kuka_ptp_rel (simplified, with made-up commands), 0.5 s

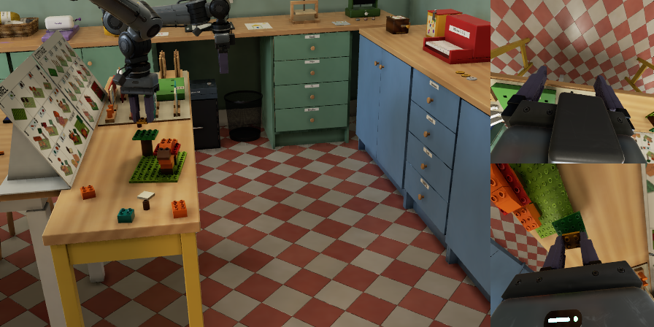R joints 49 69 -96 124 -58 -35 64, 243 -306 880, 0 0 -100, -95 32 0, 31. L joints 12 -2 -10 88 3 -100 7, 495 170 894, 0 0 -100, 0 -100 0, 94. Torso joints 554. Base. Camera 416 -1845 1389, 6 91 -40, 100 -9 -4

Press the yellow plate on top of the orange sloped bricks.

R: PTP_REL {A1 2.93, A2 8.41, A3 3.91, A4 -11.10, A5 1.85, A6 13.46, A7 -24.80}
R: GRIP(21.7)
L: PTP_REL {A1 -0.03, A2 0.03, A3 0.03, A4 0.05, A5 -0.01, A6 -0.02, A7 -0.02}
